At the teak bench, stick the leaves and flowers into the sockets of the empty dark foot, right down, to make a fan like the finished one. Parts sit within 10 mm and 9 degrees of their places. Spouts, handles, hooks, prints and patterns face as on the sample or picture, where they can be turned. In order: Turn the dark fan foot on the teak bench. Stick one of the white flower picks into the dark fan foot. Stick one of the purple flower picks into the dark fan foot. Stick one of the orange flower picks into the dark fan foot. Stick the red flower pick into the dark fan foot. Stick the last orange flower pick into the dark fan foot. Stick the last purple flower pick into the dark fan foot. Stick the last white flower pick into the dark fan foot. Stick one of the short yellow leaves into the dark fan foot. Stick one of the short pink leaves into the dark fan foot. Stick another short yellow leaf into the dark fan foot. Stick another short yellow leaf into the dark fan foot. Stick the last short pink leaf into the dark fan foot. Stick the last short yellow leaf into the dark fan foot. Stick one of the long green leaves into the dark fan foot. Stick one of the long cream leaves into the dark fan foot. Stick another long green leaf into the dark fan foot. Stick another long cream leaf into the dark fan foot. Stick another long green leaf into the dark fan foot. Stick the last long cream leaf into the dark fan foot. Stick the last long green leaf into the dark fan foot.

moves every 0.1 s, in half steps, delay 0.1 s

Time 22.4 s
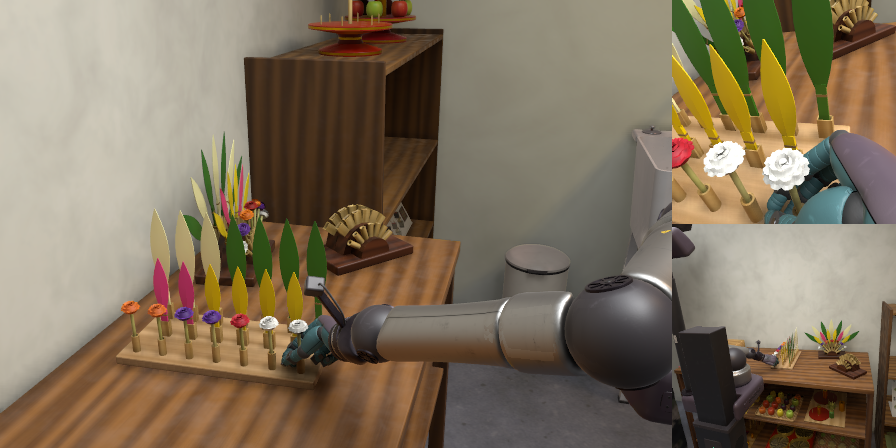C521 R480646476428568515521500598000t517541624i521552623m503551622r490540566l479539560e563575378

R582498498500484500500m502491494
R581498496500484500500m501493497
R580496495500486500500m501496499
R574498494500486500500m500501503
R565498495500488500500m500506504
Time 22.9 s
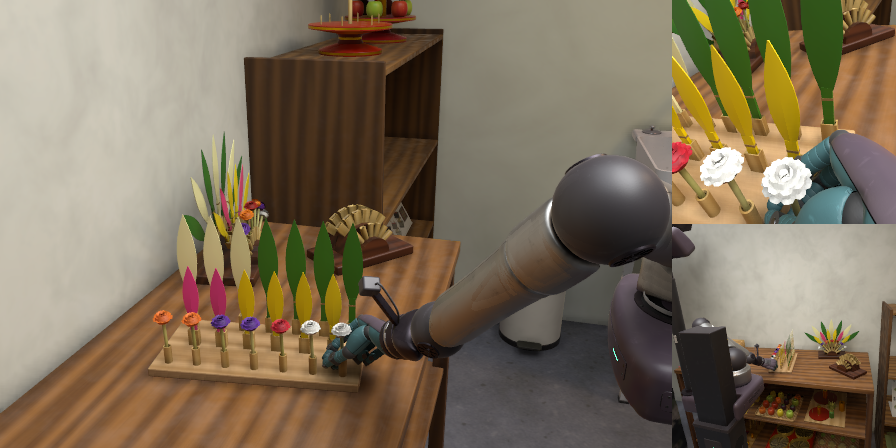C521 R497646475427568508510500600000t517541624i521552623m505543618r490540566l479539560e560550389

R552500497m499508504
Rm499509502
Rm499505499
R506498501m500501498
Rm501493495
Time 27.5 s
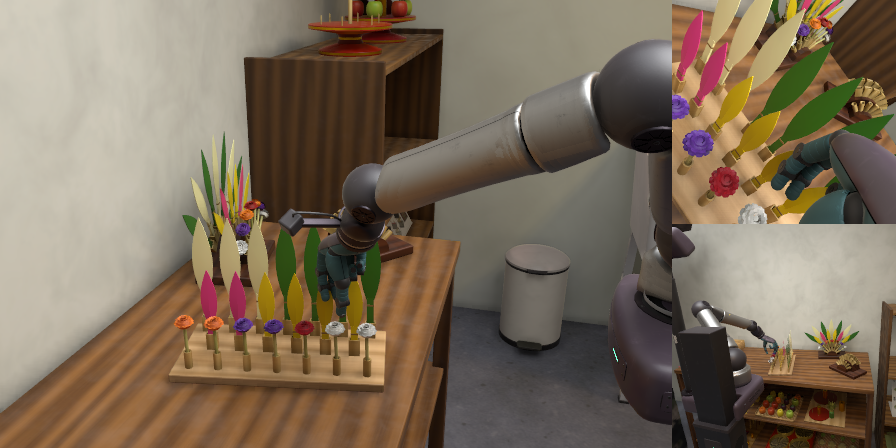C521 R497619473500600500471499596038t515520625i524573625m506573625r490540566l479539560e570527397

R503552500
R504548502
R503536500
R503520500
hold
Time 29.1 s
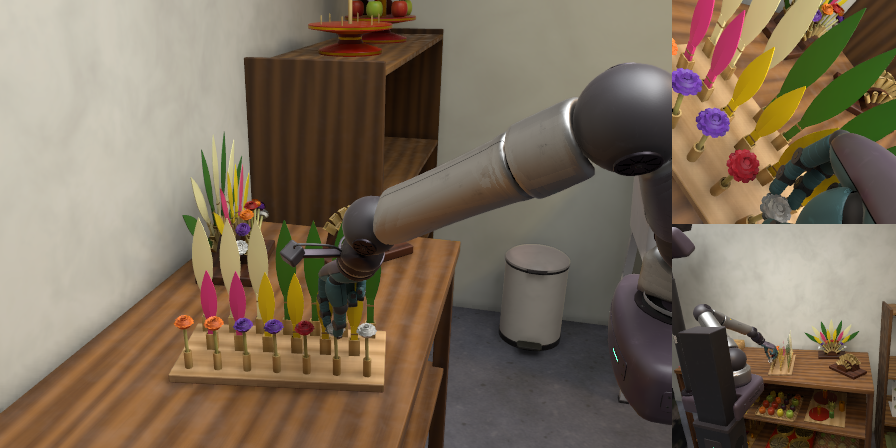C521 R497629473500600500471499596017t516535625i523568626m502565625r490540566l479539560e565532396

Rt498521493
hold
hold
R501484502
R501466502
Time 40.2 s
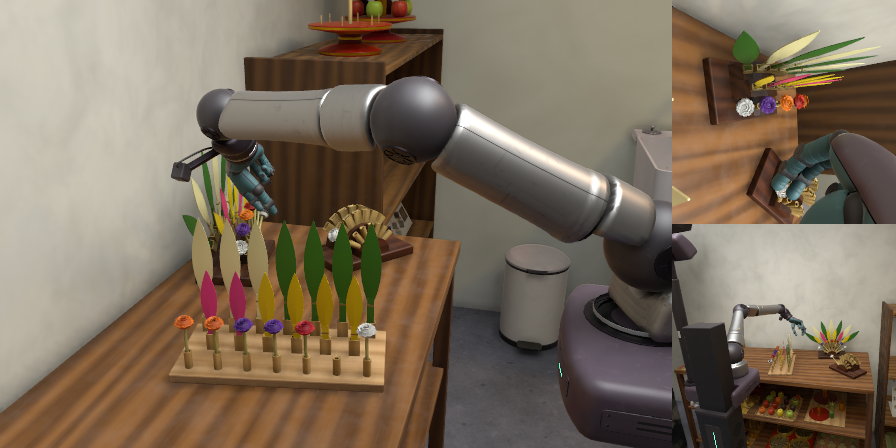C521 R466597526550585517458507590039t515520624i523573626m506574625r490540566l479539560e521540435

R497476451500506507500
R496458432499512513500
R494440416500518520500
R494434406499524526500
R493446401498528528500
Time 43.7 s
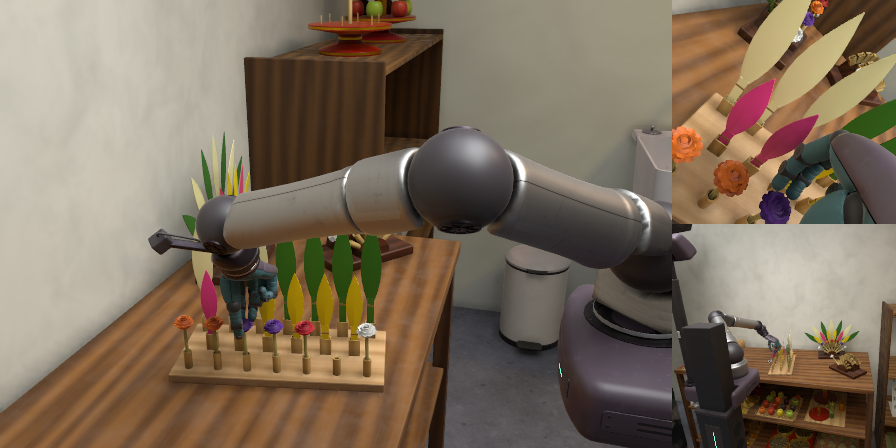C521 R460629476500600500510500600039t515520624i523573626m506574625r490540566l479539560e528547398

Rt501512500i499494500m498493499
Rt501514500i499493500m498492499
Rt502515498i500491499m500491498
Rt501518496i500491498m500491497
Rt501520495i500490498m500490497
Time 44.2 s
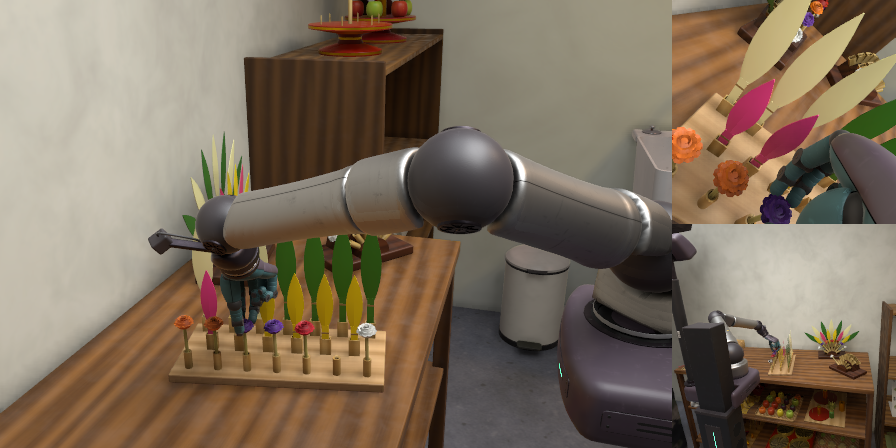C521 R460628476500600500510500600021t516531626i523568627m503567626r490540566l479539560e528547398

Rt500521494
Rt499521494m501492497
Rt499521493m501493497
Rt498521493
hold
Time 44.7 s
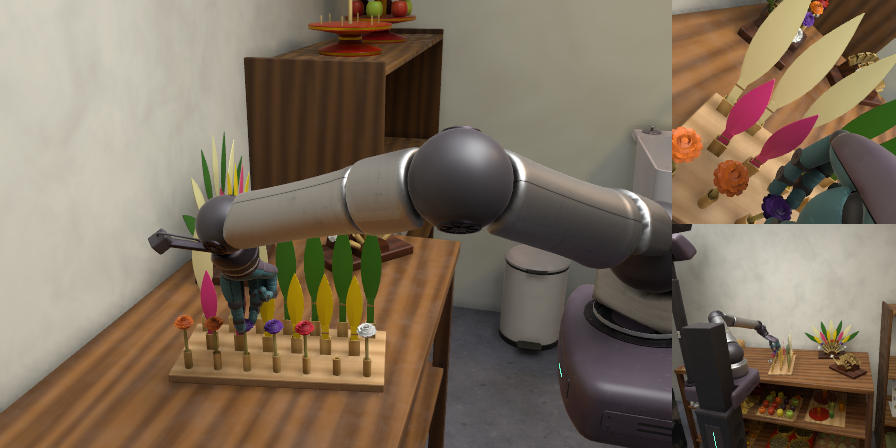C521 R460628476500600500510500600016t514536625i523567627m503566625r490540566l479539560e528547398

hold
R503486500
R503468500
R501440502
R502416503
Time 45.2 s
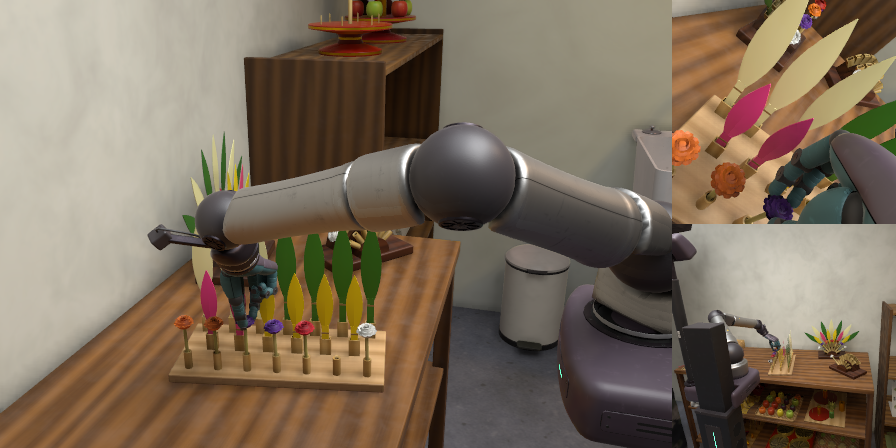C521 R460626476500600500510500600015t512537625i523567627m503567626r490540566l479539560e528546398

R503392505
R505374507e525452507
R505364511
R508362519
R512362531
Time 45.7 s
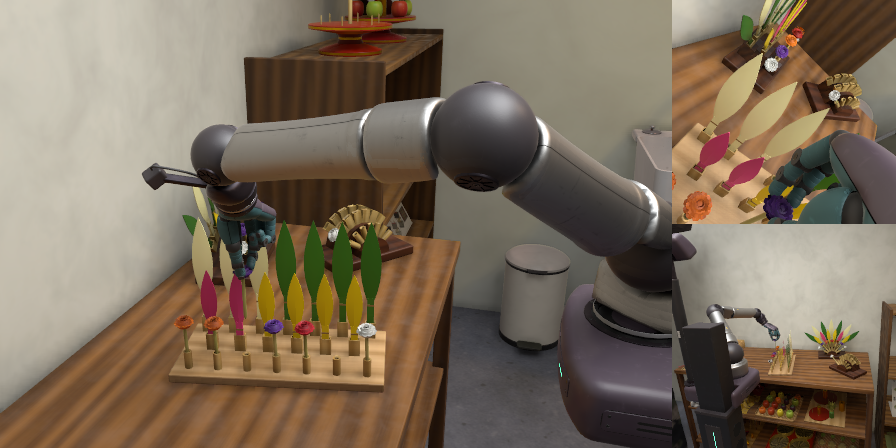C521 R461602477500600500509500600015t512537625i523567627m503567626r490540566l479539560e533537400

R517368542
R523376560502498499500
R527390576502496496500
R531414598503492490500
R533442614504486485500
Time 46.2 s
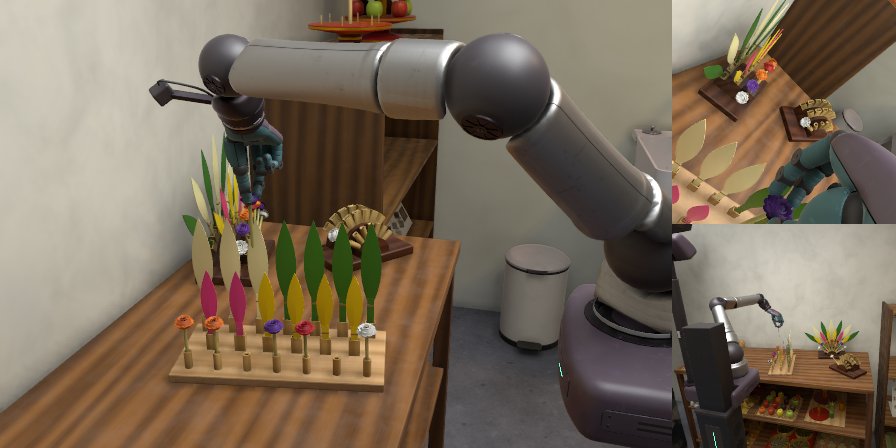C521 R464577488501600501508499600015t512537625i523567627m503567626r490540566l479539560e537526407

R531472626505478479500
R531494633507474475500
R531512633509472474500e470512568
R531524633509472474500e470518568
R531534630507472473500e470522568
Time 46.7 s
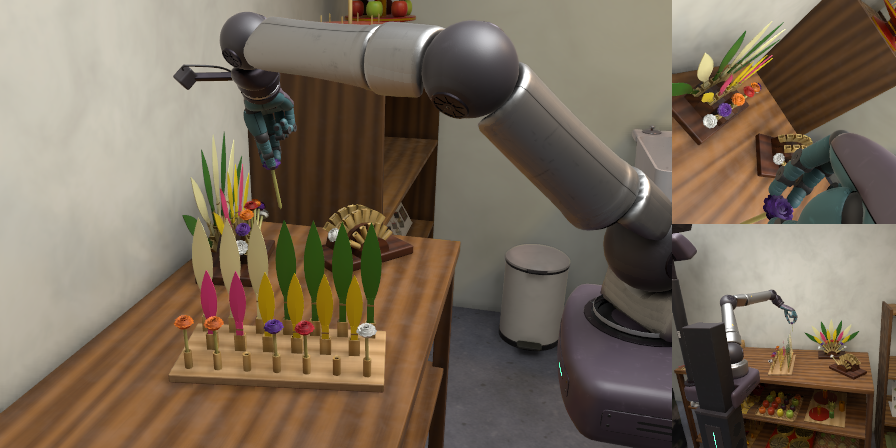C521 R471573517518598507490495599015t512537625i523567627m503567626r490540566l479539560e532525425

R533540629507470473500e474522570
R534548626507470473500
R534554623509470474500
R533560619509472474500
R534566616509472474500
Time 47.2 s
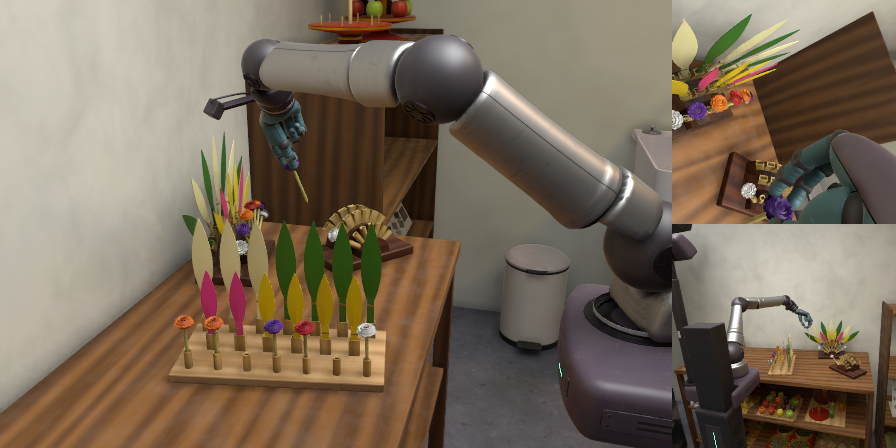C521 R477582541534593517470494595015t512537625i523567627m503567626r490540566l479539560e528529437

R536572612509472474500
R537578606509472474500
R542584600509472474500
R546586595508474477500
R549586583506478481500
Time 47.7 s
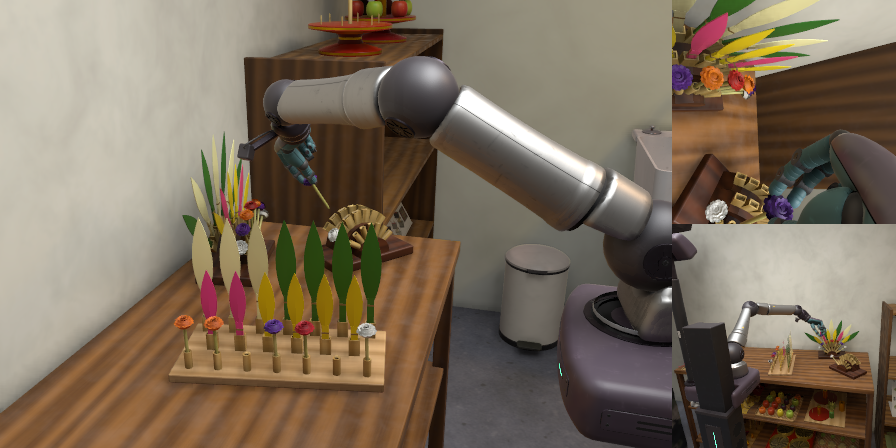C521 R485597564546584530451496587015t512537625i523567627m503567626r490540566l479539560e524536451

R549582568505484487500
R542566549
R532550531502494496500
R519526516
hold
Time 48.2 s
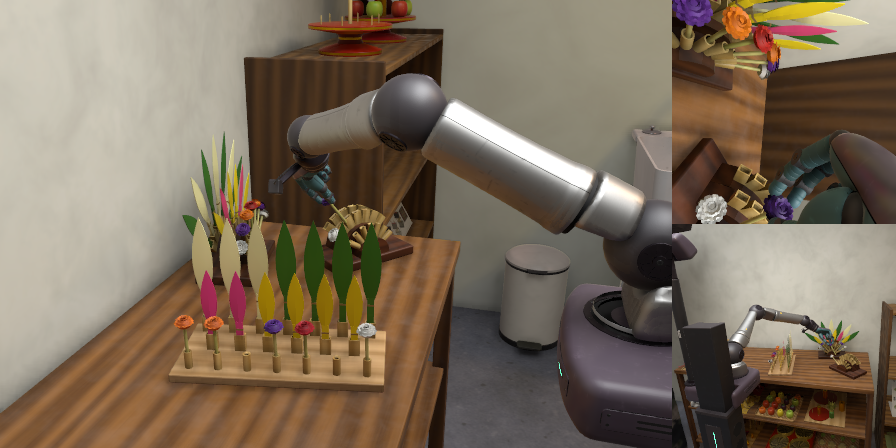C521 R493612577550579536442499582015t512537625i523567627m503567626r490540566l479539560e522543460

R506502501
hold
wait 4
R500498497
hold
hold
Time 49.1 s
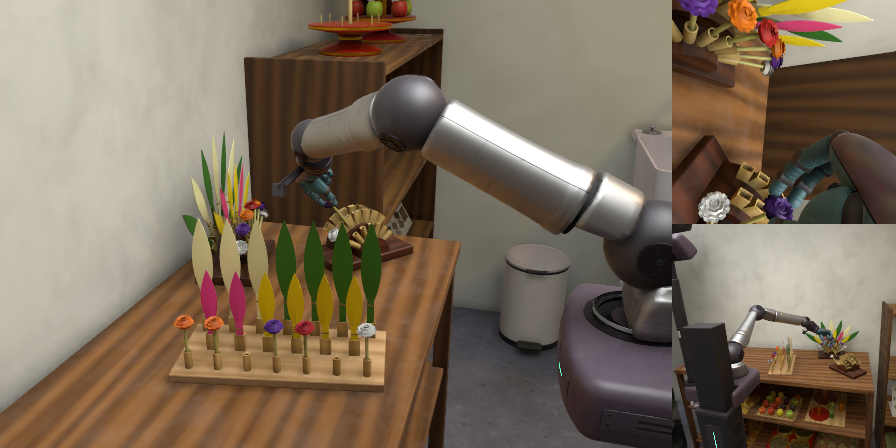C521 R494613577550579537442499582015t512537625i523567627m503567626r490540566l479539560e522543461

hold
hold
R507506503500502500500
R511514505499502498500
R516524508
R518528512
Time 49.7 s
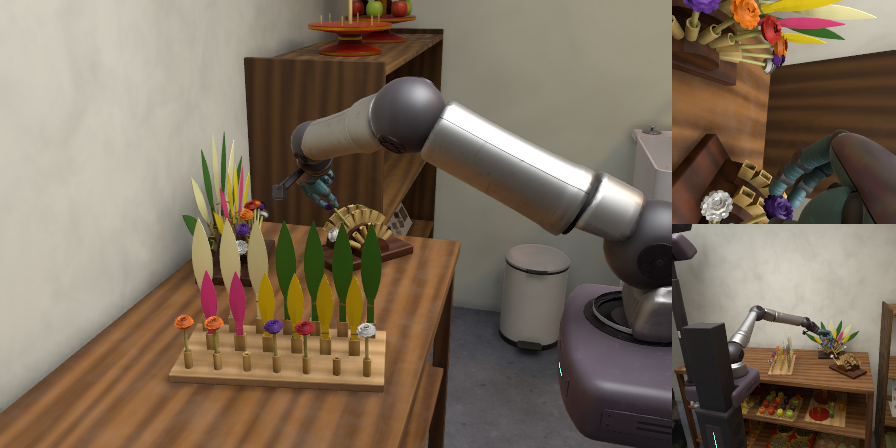C521 R495614577550578536443499582015t512537625i523567627m503567626r490540566l479539560e522544461

R521530512
R521528512
R524530513
R525532514
R525534514
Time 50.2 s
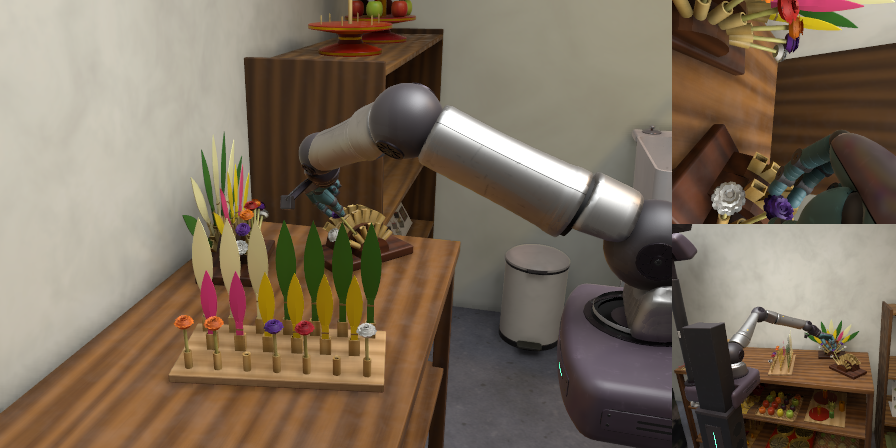C521 R498620580551578536443499582015t512537625i523567627m503567626r490540566l479539560e522546463

R524532513
R517524510
hold
hold
hold
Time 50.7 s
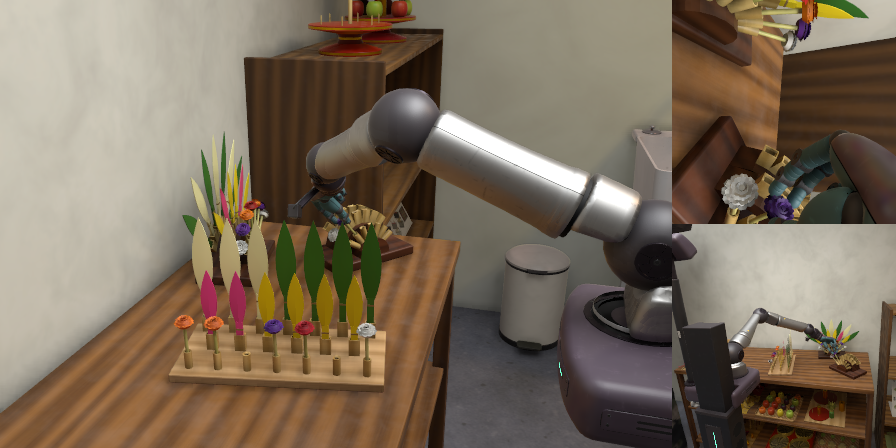C521 R501625582550578536443499582014t511538625i523567627m503567625r490540566l479539560e522549465

R504498499t501507498i499493499m501493498
R499492496t500502499i500498499m500498499
R491478487t500499500i500501500m500501500
R480464475500502500500t500498500i500504500m499504500
R465444451500504503500t500497500i500506500m499505500
R457432430499506506500t502483499i500510499m501512500e496470439
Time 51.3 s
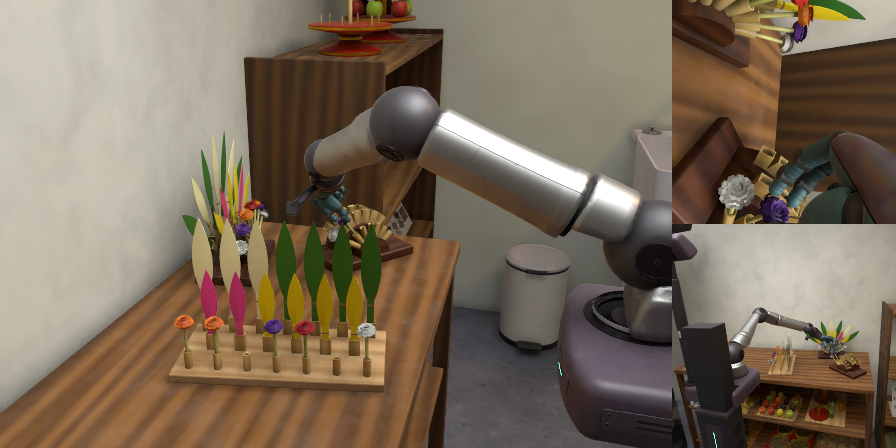C521 R500622580551578536443499582018t511535625i523568627m503569625r490540566l479539560e522547464

R454422412498512511500t503485499i500505499m503507500e498464425
R455418402496516515500t503490499i500501499m503501500e503462422
R451416397494520519500t502497500i500498500m502496500
R451418397492522520500
R452420394493522522500i500499500m501498500
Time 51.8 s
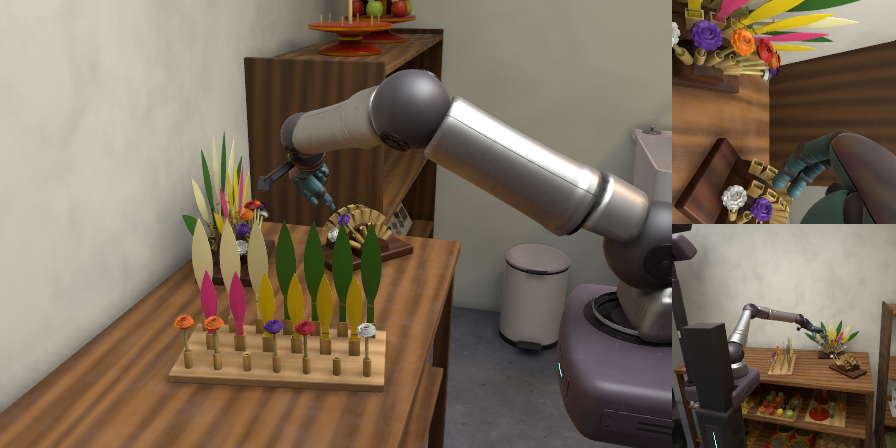C521 R490607563547583530450496587040t514520624i523575626m505575626r490540566l479539560e522539449

R452424394493522522500
R451430390493522522500
R449438387493522522500
R446448384493522522500
R445458382493522522500
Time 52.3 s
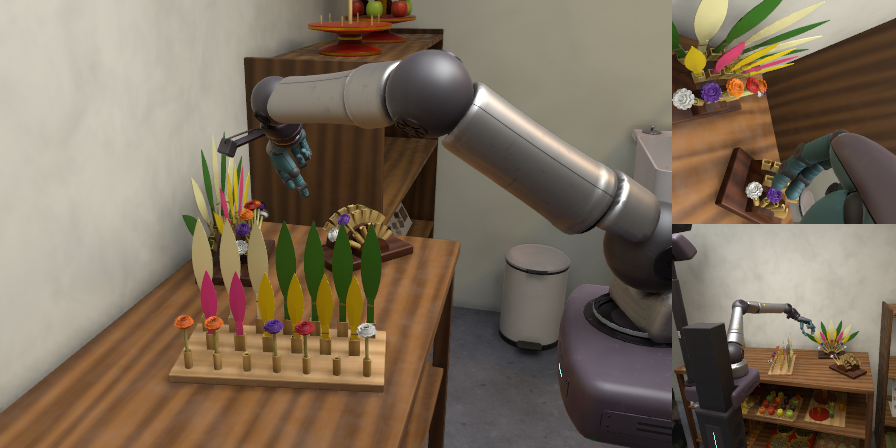C521 R479593540537591520465494594039t515520624i523574626m506574625r490540566l479539560e525533435

R443472379492524520500
R444486377492524520500e500512441
R443502376494522519500
R444514377495522521500
R446528379493522522500
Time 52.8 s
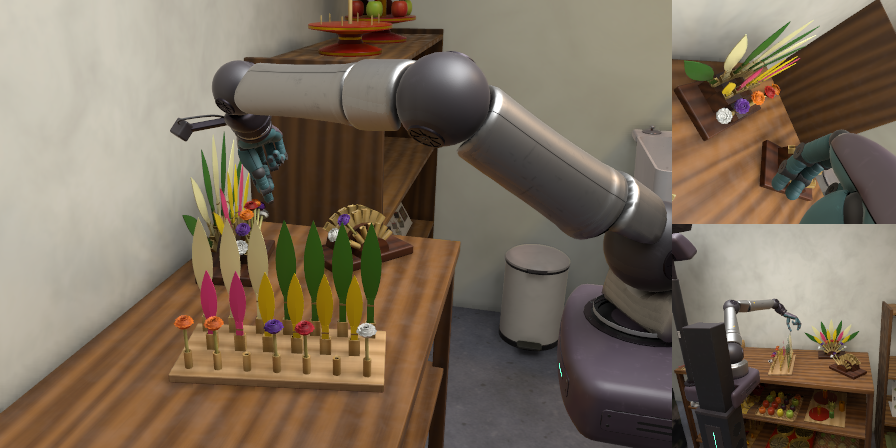C521 R466587515525596510482494598039t515520624i523574626m506574625r490540566l479539560e527533422

R446540384493522522500
R450554388493522522500
R452568394493522522500
R460586406493522522500
R467602423494520519500
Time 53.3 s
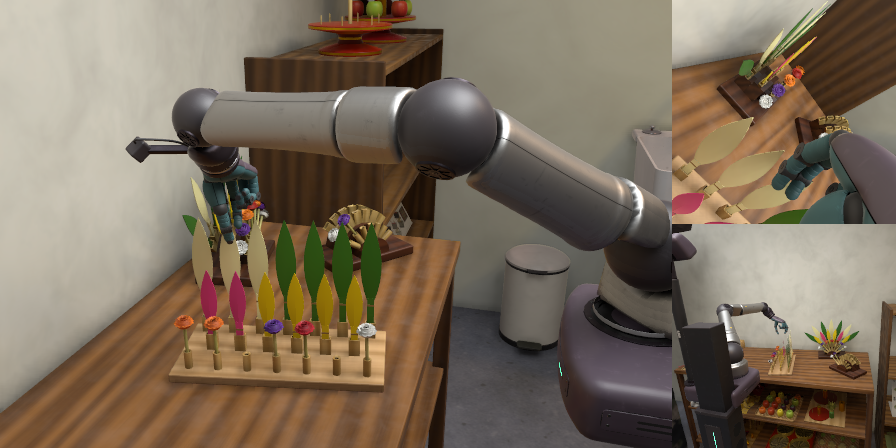C521 R454596490511599504499496600039t515520624i523574626m506574625r490540566l479539560e526538411

R478610445496516515500e484558467
R486608463495510511500e484558474
R493588480497506507500e486548483
R499564491
R500536497
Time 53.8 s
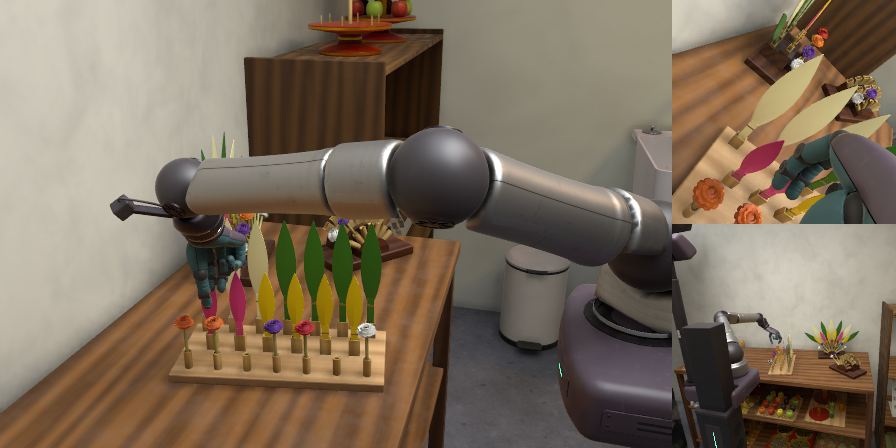C521 R448618478501600500509500600039t515520624i523574626m506574625r490540566l479539560e523549405

R503518500
hold
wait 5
R502498503
hold
hold
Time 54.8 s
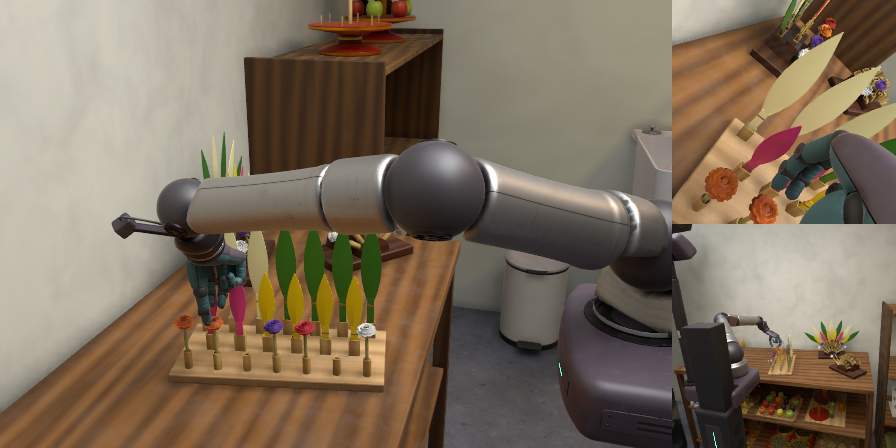C521 R448623477500600500510500600039t515520624i523574626m506574625r490540566l479539560e523552404

R502512503
R502524503
R502532503
R502530503
R502520503
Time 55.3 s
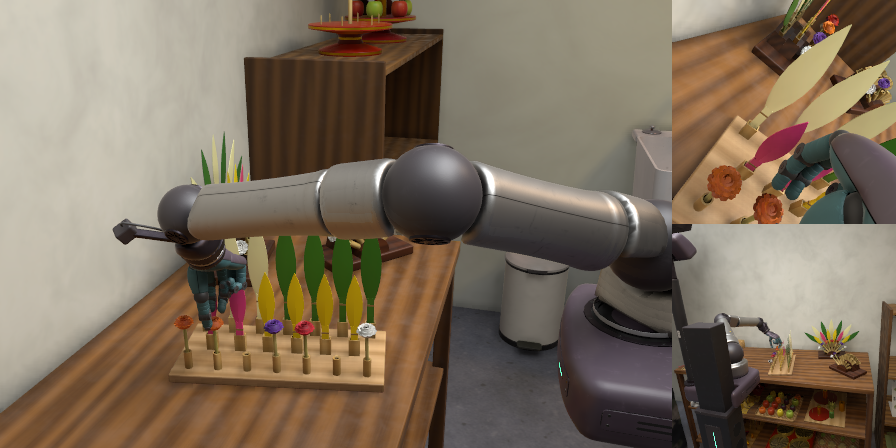C521 R448626478500600500510500600039t515520624i523574626m506574625r490540566l479539560e522553404

R504510502
hold
hold
hold
Rt501508500i498494500m498493500
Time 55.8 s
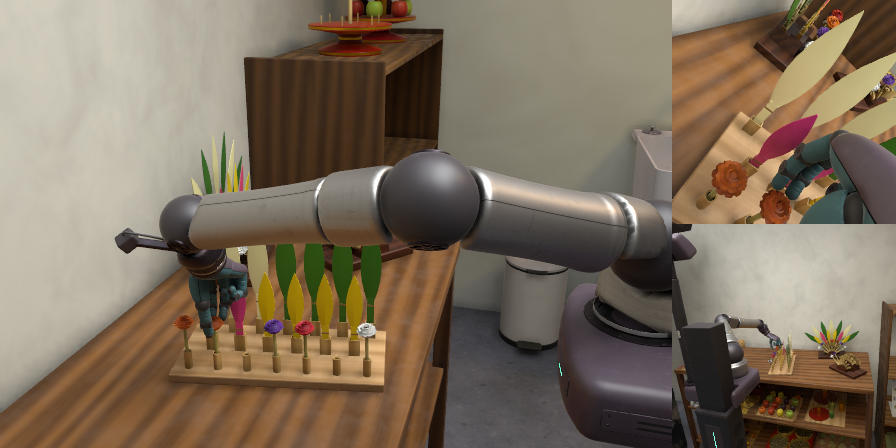C521 R448629478500600500510500600039t515520624i523574626m506574625r490540566l479539560e521554404

Rt501513500i499495500m497493499
Rt501513500i499494500m498492499
Rt501513499i500494500m499492499
Rt501516497
Rt501520495i500493499m500492498
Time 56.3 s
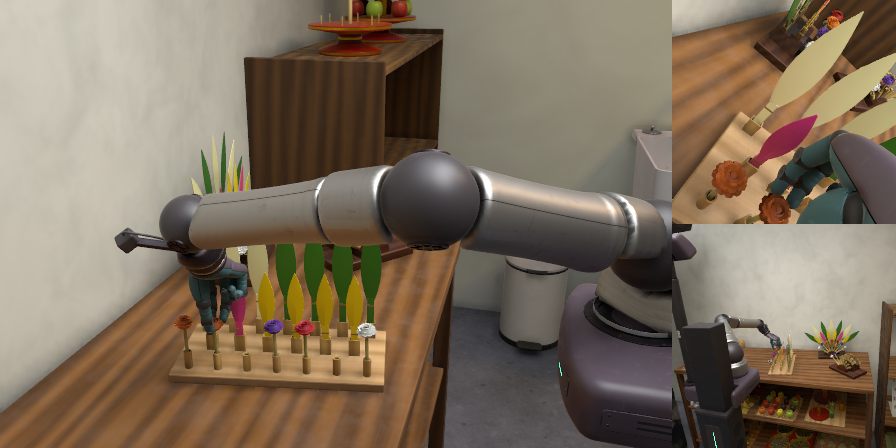C521 R448629478500600500510500600022t516530625i522569626m503566626r490540566l479539560e522554404

Rt500520494i500492498
Rt500520494
Rt499521494
Rt499521493
hold
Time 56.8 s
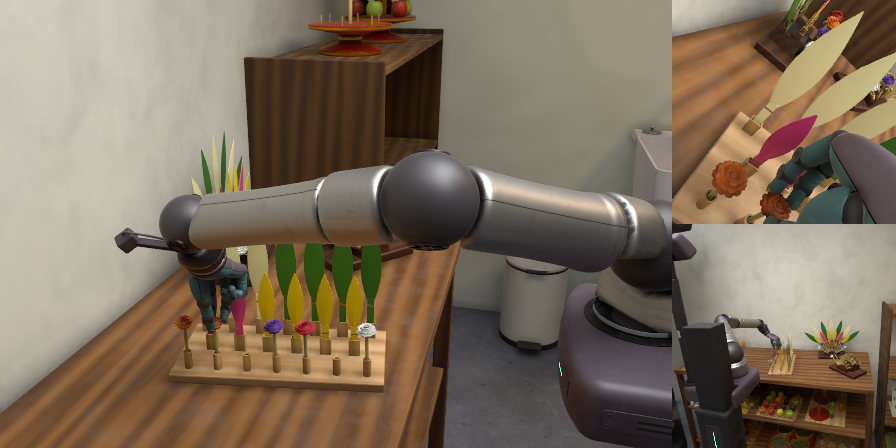C521 R448629478500600500510500600016t515537625i523569626m503566626r490540566l479539560e521554404

hold
hold
R501484502
R501466502
R501434502
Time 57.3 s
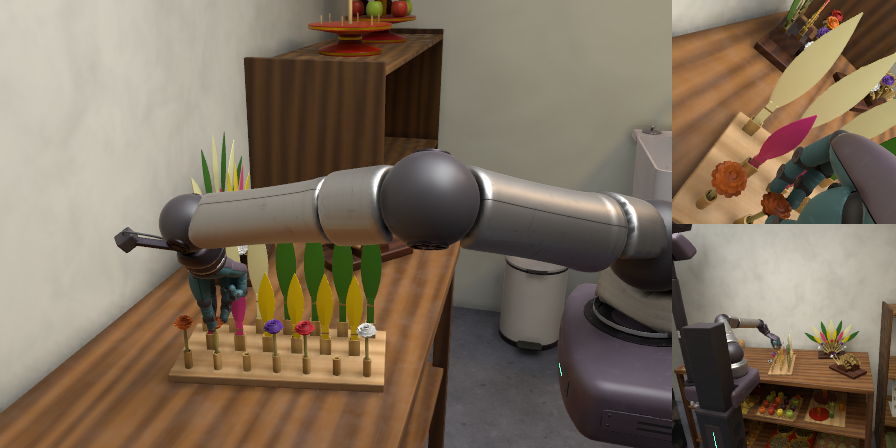C521 R448628478500600500510500600015t514538625i523569626m502566626r490540566l479539560e522554405

R504410502
R505384504
R507368507
R509360513
R512358521e519448523
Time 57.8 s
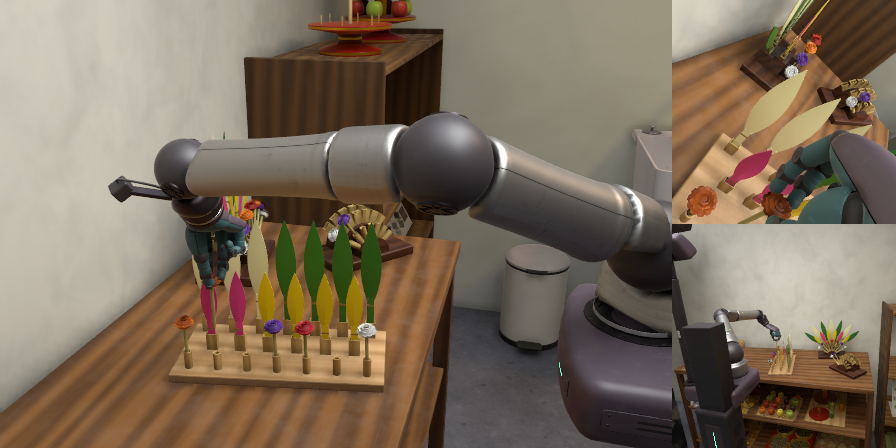C521 R449607478500600500510500600015t514538625i523569626m502566626r490540566l479539560e525545406

R519360533e517452530
R524364544
R534372562
R542386576500498500500
R550406594500494497500
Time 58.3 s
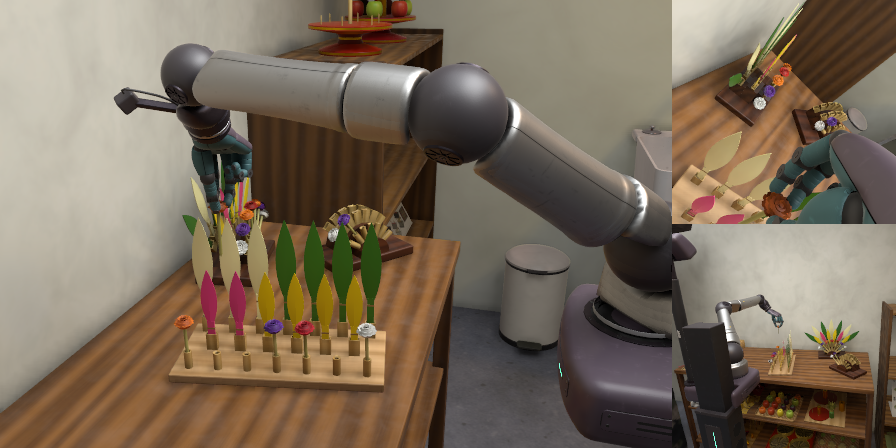C521 R453579487500600500510500600015t514538625i523569626m502567626r490540566l479539560e529534412

R555428608501488494500
R559452620501482492500
R561472626503478490500
R564486631505474489500e508478553
R564496631505474489500
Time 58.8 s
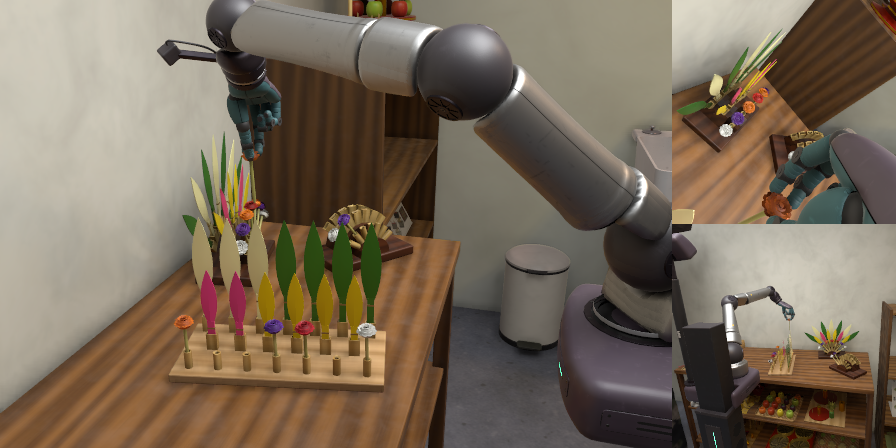C521 R464567510505600501499499600015t513538625i524569626m502566626r490540566l479539560e532525424

R566504630505472489500
R565508628505474487500
R565514628505474487500
R564520627505474487500
R564526627505472489500
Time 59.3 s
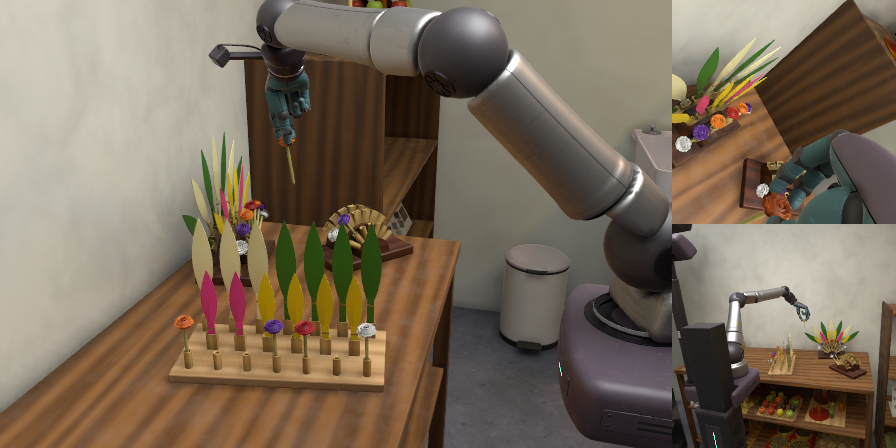C521 R477568537514599506480497598015t513538625i524569626m502566626r490540566l479539560e534522436

R565532626505472489500
R566540623505472489500
R563548619505474489500
R563560612505474489500e507516581
R564570607505474489500
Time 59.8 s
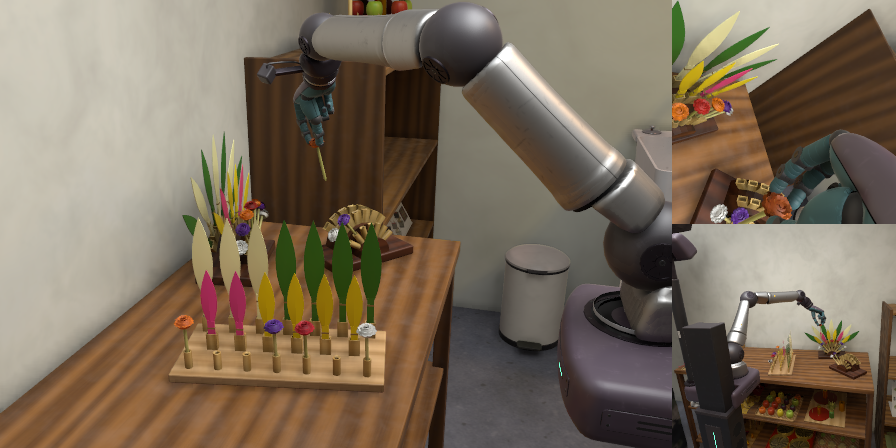C521 R490576563520597512461497592015t513538625i524569626m502566626r490540566l479539560e536521453

R561584596505474489500
R559596583505476489500
R552602566504480492500
R545600549504486495500
R535584532502492496500
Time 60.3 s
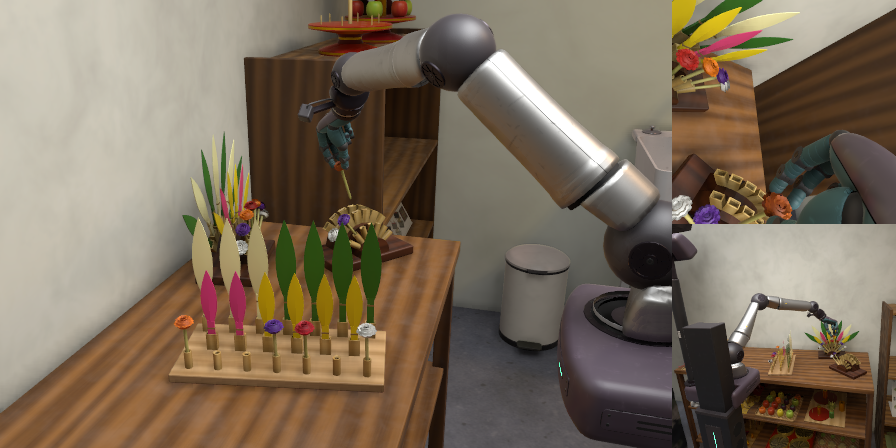C521 R502595581525595518445498584015t513538625i524569626m502567626r490540566l479539560e538525469

R523562518
R513536508500498500500
R507516503
hold
hold
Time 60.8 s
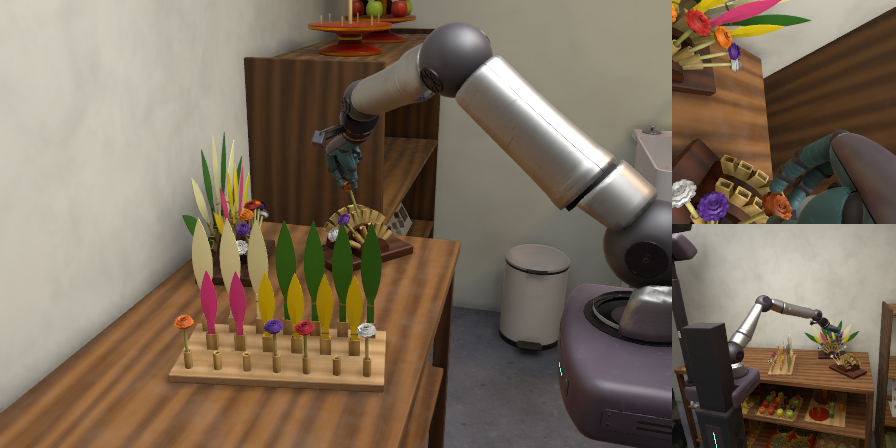C521 R506605585526595519443499582015t513538625i524569626m502567626r490540566l479539560e539528475

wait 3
R502498496
hold
hold
R500498497
hold
hold
R504506499503500500500
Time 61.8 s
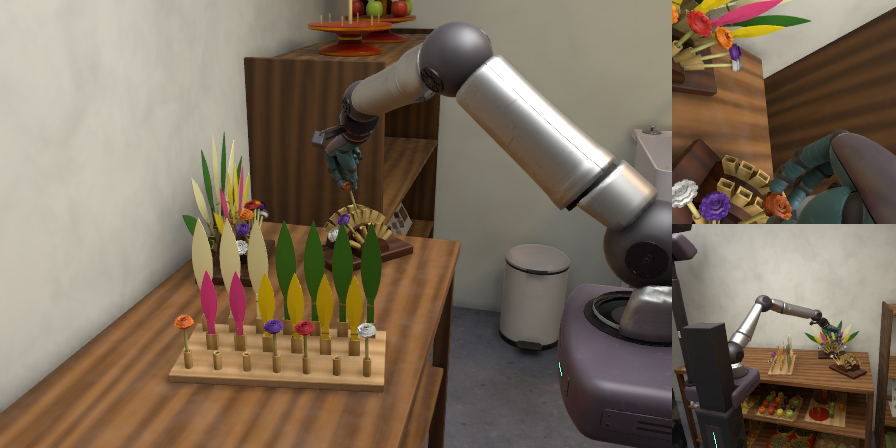C521 R506605585526595519443498582015t513538625i524569626m502567626r490540566l479539560e539528474

R508514501
R512526503
R513530505
R513534505
R512532506
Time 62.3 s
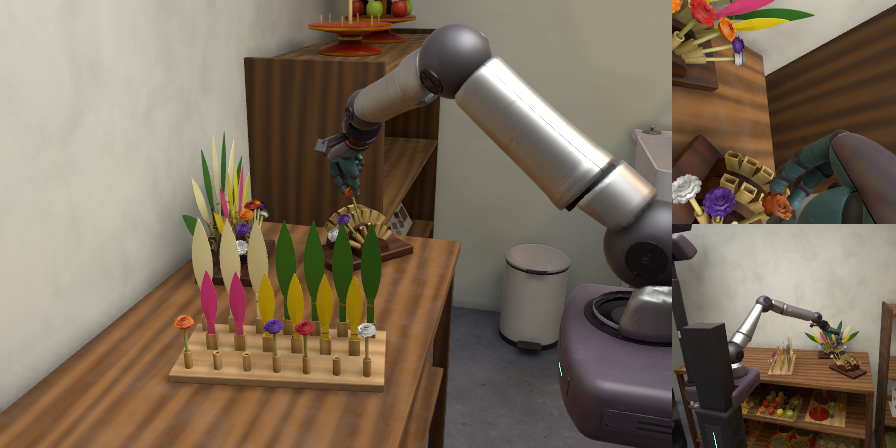C521 R507610585525594521443497582015t513538625i524569626m502567626r490540566l479539560e539529475

R512536506
R513538508
R515538507
R515540504
R512530503
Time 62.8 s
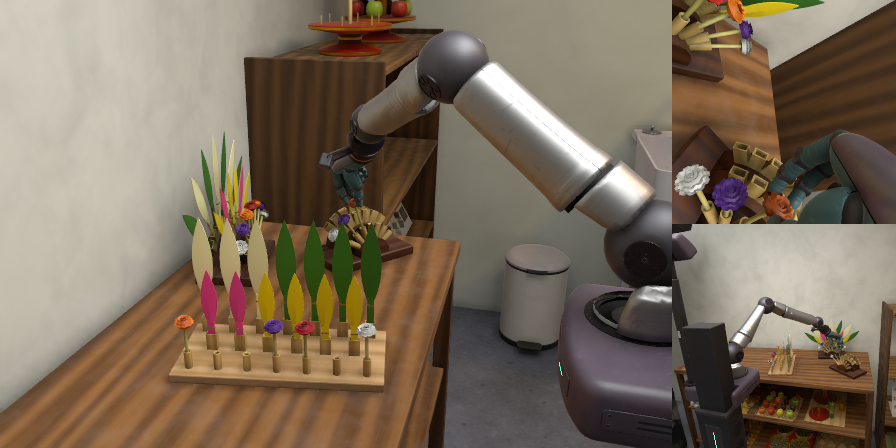C521 R509617587525594521443497582015t513538625i524569626m502567626r490540566l479539560e539531479

hold
hold
hold
R502498499t500506498i499494499m501494498
R499490496t500502499i500498499m500498499
R495474489t500499500i500501500m500501500
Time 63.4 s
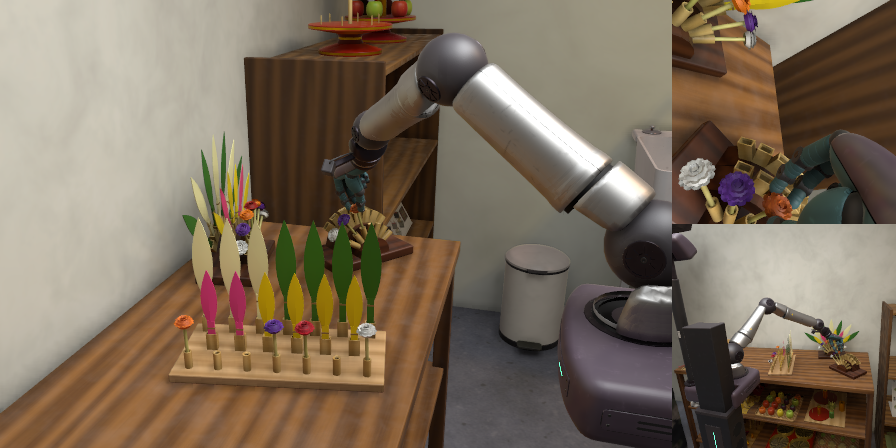C521 R510619587525594521443497582016t513537625i523569626m503566626r490540566l479539560e539532479

R490458475t500498500i500504500m499503500
R484438450501502502500t500497500i500505500m499505500
R480430424500506503500t501484500i500509500m501510500
R477424403499512506500i500503499m503505499e486456397
R478422390497516507500t502490499i500499499m504501499e486460384
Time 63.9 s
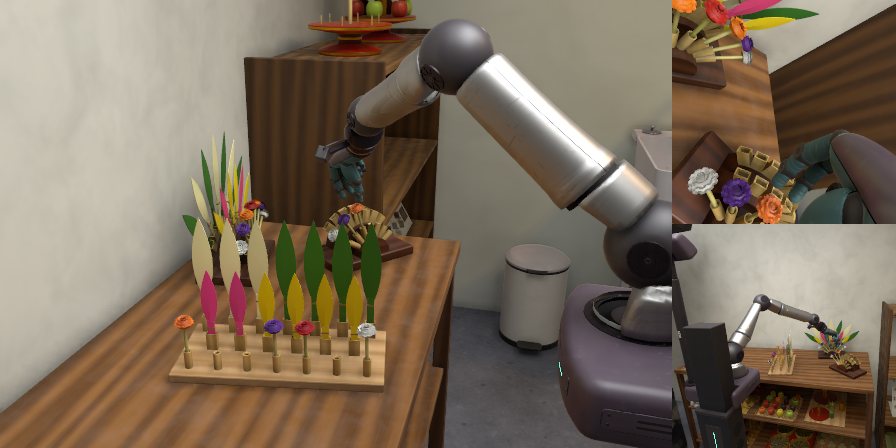C521 R507609579525595520445497583034t513527625i524577626m502575626r490540566l479539560e539527472

R479422385497520510500i500497499
R478424383497522510500i500498500
R478426380495522511500
R477430379494524509500
R476438374495524511500
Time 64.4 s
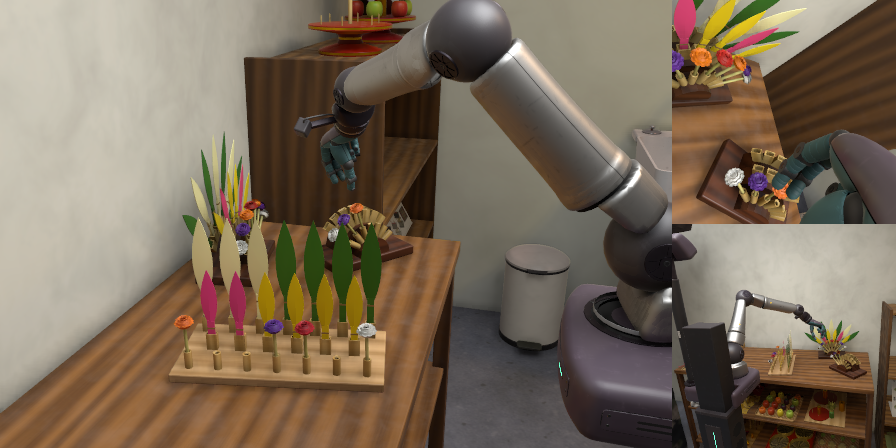C521 R502594555520597515457495590039t515521624i524574625m506574625r490540566l479539560e537519447

R475448373497524510500
R475460368497524510500
R475470365494524509500e513508387
R474484364494522509500
R474498364494522509500
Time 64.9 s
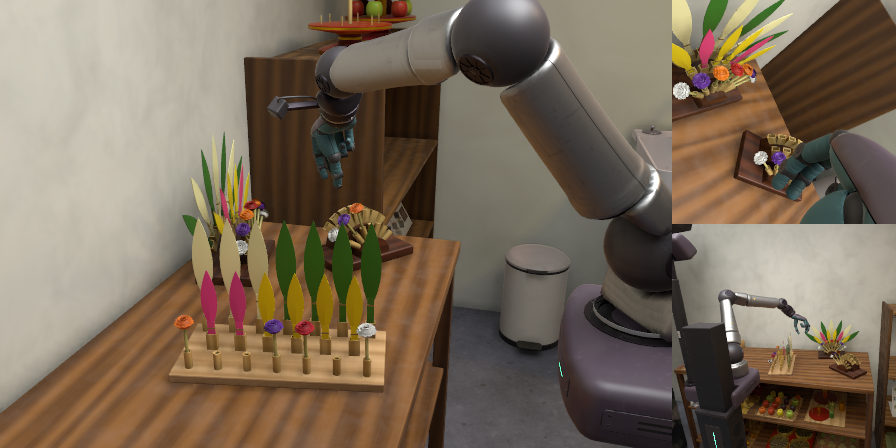C521 R496585528515598509473495596039t515520624i524574625m506574625r490540566l479539560e541516424

R475514365497522510500
R476524367497524510500
R476538370495524511500
R478548373495524511500
R478562380495522511500
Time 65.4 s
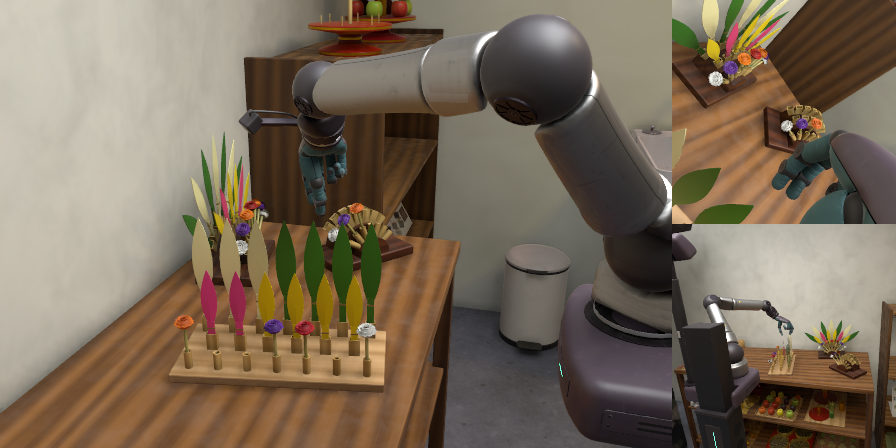C521 R490589499509600505490496599039t515520624i524574625m506574625r490540566l479539560e544522402

R480576389495522511500
R485592403494522509500e495564435
R486606419496520508500e489568444
R491612440496516508500e483566458
R494608460496512505500
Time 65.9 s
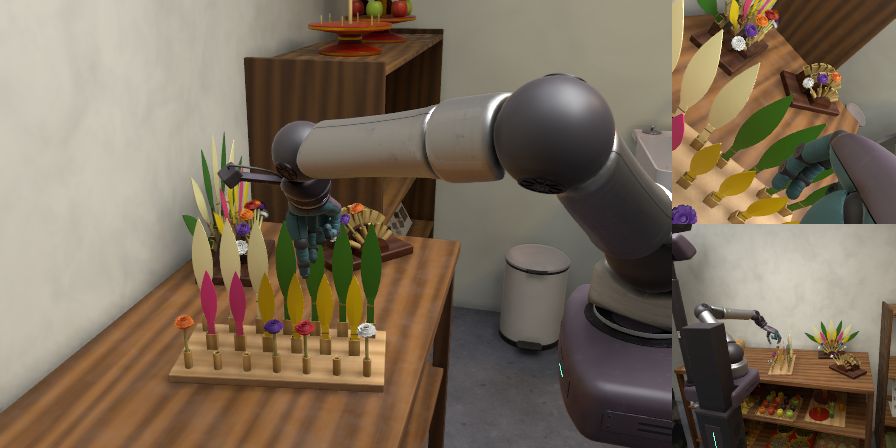C521 R485607478502600501506499600039t515520624i524574625m506574625r490540566l479539560e545533387

R499588478
R501566492
R503538498
hold
R503504500501500502500
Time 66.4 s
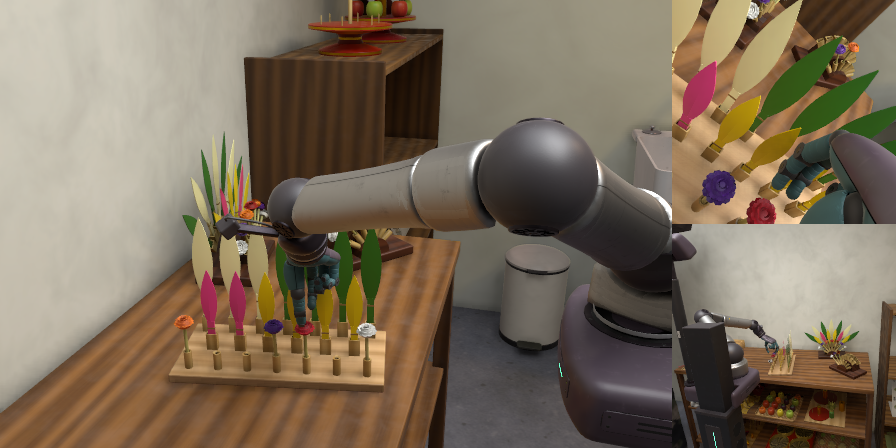C521 R485622474501600500510500600039t515520624i524574625m506574625r490540566l479539560e541542384

hold
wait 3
R502498503
hold
hold
R503512505
